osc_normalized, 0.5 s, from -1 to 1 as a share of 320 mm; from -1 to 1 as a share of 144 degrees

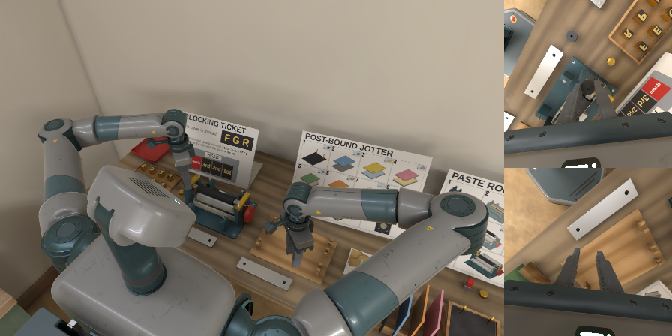R 434 -138 85, 0 0 -100, 71 71 0, 34. L 523 308 120, 0 0 -100, 71 71 0, 26. Base. Camera -123 -306 992, 64 35 -68, 46 -89 -2

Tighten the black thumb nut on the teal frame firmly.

[0.000, 0.000, 0.000, 0.000, 0.000, 0.000, 0.46, 0.000, -0.001, 0.000, -0.001, 0.003, 0.411, 0.36, 0.000, 0.000, 0.000]
